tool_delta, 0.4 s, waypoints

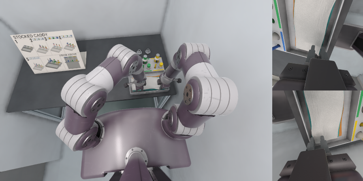R 187 795 394, -2 99 16, -11 -16 98, 21. L 17 793 380, -2 98 17, 10 17 -98, 20. Base. Head -6 66. Camera 854, 0 91 41, 100 0 0

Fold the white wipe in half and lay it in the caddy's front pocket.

R503513463513500500512 L497489464486500500513 B500500500
